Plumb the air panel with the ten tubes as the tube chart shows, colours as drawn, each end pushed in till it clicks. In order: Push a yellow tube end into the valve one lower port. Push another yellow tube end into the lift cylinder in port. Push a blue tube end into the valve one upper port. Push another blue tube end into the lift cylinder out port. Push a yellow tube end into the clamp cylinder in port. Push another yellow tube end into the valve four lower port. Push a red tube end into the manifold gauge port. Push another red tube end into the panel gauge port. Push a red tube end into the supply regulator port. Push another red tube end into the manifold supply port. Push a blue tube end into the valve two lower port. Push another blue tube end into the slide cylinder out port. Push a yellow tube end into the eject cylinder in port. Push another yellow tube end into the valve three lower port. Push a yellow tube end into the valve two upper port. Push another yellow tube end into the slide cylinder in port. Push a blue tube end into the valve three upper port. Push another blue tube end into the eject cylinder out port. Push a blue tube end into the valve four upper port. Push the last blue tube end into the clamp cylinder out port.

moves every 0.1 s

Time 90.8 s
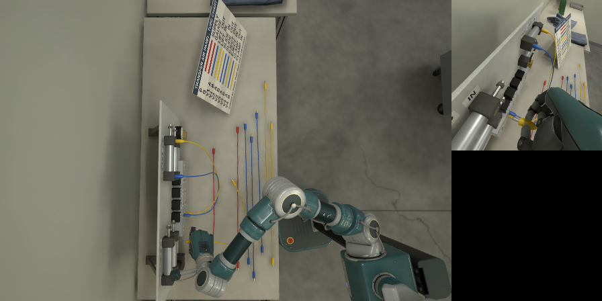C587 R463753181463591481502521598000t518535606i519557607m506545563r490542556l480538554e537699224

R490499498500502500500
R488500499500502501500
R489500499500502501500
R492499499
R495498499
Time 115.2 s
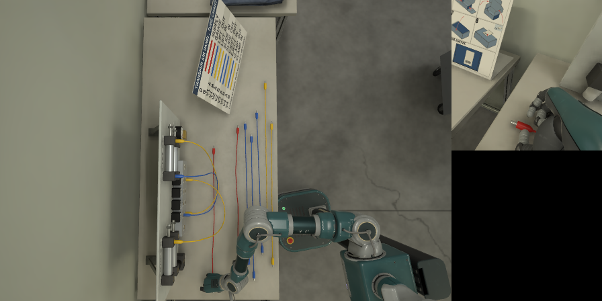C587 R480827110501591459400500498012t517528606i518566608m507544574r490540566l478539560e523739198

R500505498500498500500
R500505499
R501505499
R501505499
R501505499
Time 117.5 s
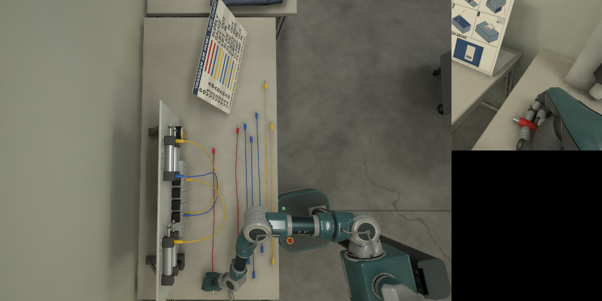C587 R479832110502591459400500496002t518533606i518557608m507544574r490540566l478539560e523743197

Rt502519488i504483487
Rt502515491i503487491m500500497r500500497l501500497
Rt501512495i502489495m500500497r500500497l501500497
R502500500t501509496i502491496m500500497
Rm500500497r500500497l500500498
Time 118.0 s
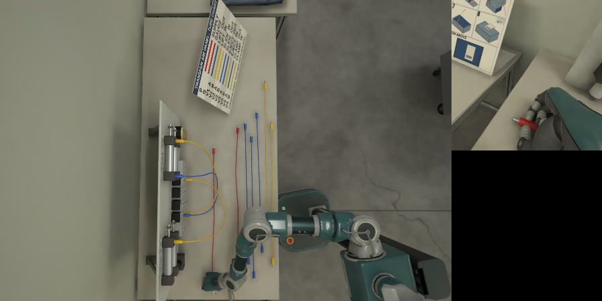C587 R479832110502591459400500496000t518535606i519556608m507544569r490540561l479539555e523743197

R501501499i502490495m500500497r500500497l500500498
R501501499
Rt501511495i501489494m500500497r500501497l500501498
Rt501513493i501487492m500500497l500501498
Rt502515492i502485491
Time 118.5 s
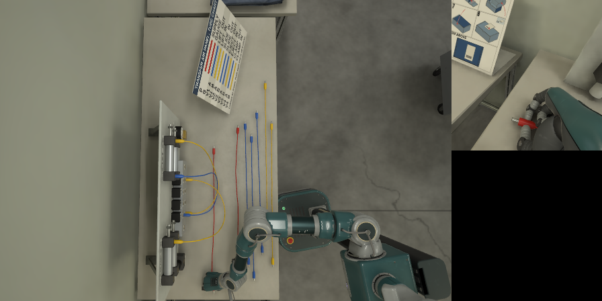C587 R479832110502591459400500496001t518535606i521556608m507544564r490541557l479540552e523743197

Rt502517490i502483489m500501498r500501499l500501499
Rt502519488i502482487l500501499
Rt503521487i504480486
Rr499501499
Rl501499501
Rl502497503
hold
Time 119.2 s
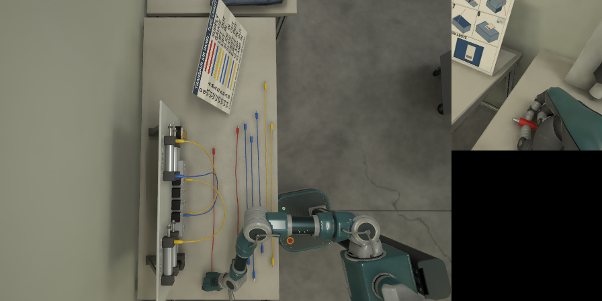C587 R479832110502591459400500496001t517535606i519556608m507545563r490542556l479540552e523743197

hold
Rr500501499
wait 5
R501495500
R501489501
R503480505500501500500
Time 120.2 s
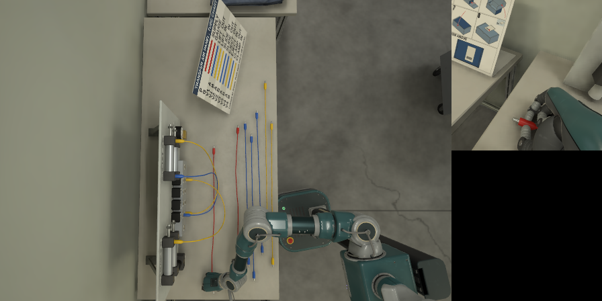C587 R479830110502591459400500496001t517535606i519556608m507545563r490543556l479538554e523742198

R505474512500502500500
R509472524500505501500
R512473534501508501500
R513474539501508500500e507478534
R514475539501508500500e509478533
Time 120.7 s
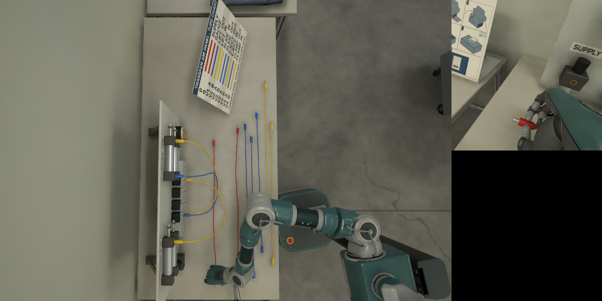C587 R483816124497591459400499506001t517535606i519556608m507545563r490543556l479538554e525731212

R514475539501509500500
R514475540501509500500
R514475541501509501500
R514475541502509501500
R514475540502508500500
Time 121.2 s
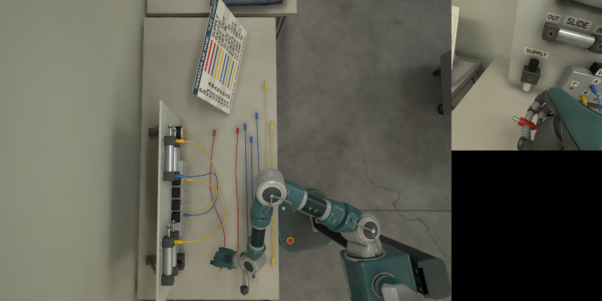C587 R490802147489592462403497523000t517535606i519556608m507545563r490543556l479538554e533722232

R514474539501508500500e524495538
R514474540501509501500e526499538
R514475540501509501500
R514475540501509500500
R514475540502509500500
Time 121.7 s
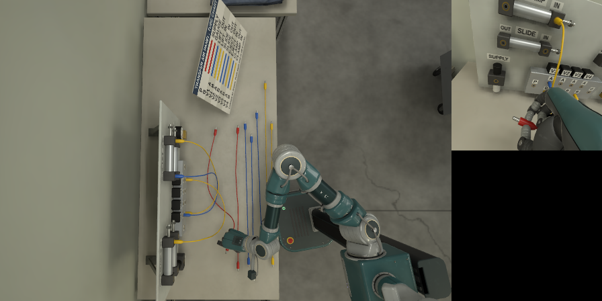C587 R497789169482592465408496538000t518535606i519556608m507545563r490543556l479538554e547719252

R514474540502509500500
R514474540501509501500
R513474539501509501500
R513474540501509500500
R513474540501508500500
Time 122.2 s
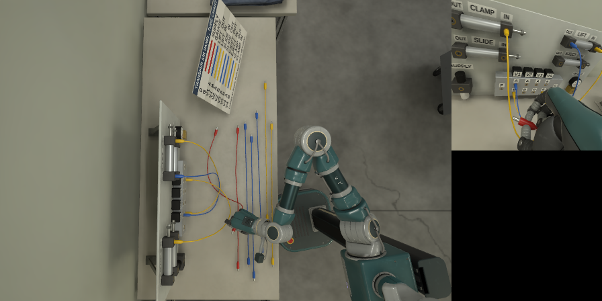C587 R504775191475592470415494553000t518535606i519556608m507545563r490543556l479538554e567723268

R514475540502508501500
R514475539502509501500
R514474539501509500500
R513474539501509500500
R513474540501509501500
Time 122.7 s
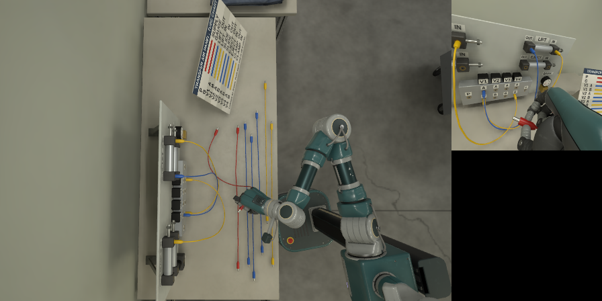C587 R511761213470592476424493565000t518535606i519556608m507545563r490543556l479538554e587735277

R514474540501509501500
R514474540502509501500
R513474539502509501500
R513474539501509500500
R514474539501509500500
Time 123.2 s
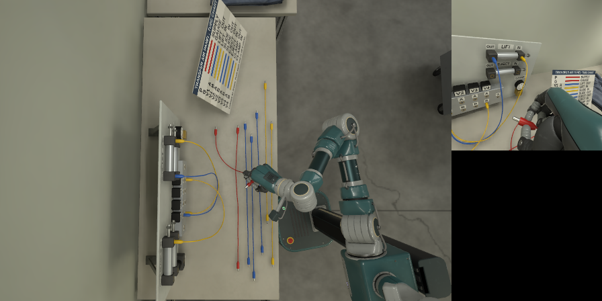C587 R517748235465592482436490576000t518535606i519556608m507545563r490543556l479538554e598745279

R514474539501509501500e509514499
R513474540502510501500e505512499
R513475540502510501500
R512477540501511501500
R509481540501513501500
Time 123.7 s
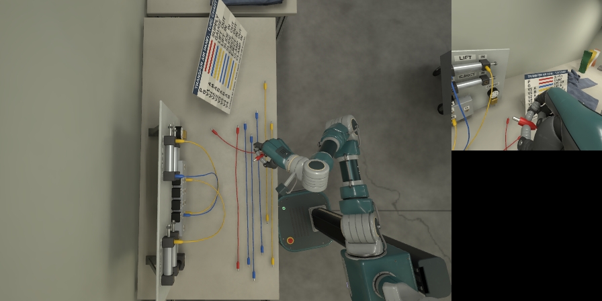C587 R524735258461592490451489586000t518535606i519556608m507545563r490543556l479538554e601750279

R501495533502515501500
R491511523503516501500
R482526506503514500500
R477536490502511500500
R477540481502508500500
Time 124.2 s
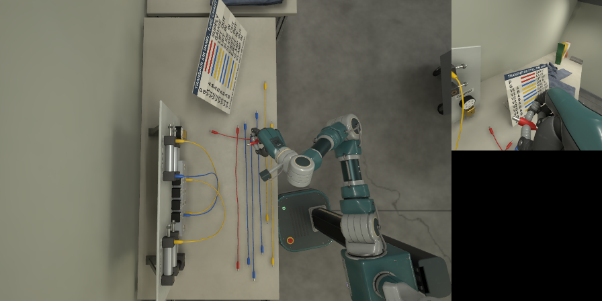C587 R518743267460592503474486596000t518535606i519556608m507545563r490543556l479538554e601747279

R477539479502506501500
R478539479501506501500
R478539478501506500500
R478539478501506500500
R480536479501506500500
